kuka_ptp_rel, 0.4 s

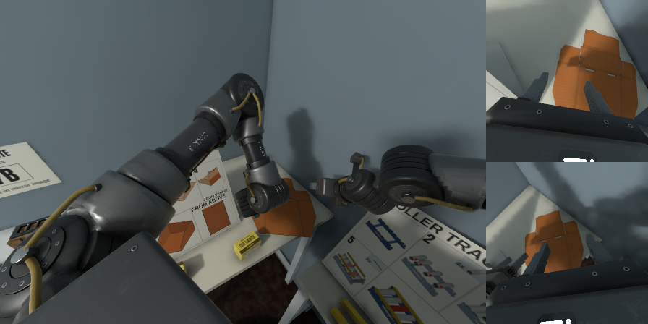R joints 106 5 -107 101 -49 -28 -26, 593 79 197, 59 41 -70, 51 -86 -7, 70. L joints 107 11 -144 131 -76 -44 66, 503 287 75, 61 29 -74, 51 -86 8, 70. Torso joints 746. Base. Head 38 38. Camera 118 52 606, 63 48 -61, 61 -79 0

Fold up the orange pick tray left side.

R: PTP_REL {A1 -8.75, A2 -2.69, A3 -4.21, A4 -9.85, A5 7.55, A6 -0.03, A7 -8.78}
L: PTP_REL {A1 -0.13, A2 -0.20, A3 -0.33, A4 0.21, A5 0.11, A6 -0.63, A7 0.39}
SET_torso({t1 2.2})
